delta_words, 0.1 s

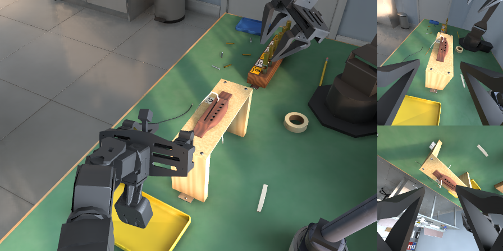R 158 391 618, -45 89 2, 29 16 -94, 50. L -28 449 439, 40 44 80, 91 -14 -38, 66. Camera 672, 0 70 71, 100 0 0

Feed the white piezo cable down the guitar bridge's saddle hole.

done
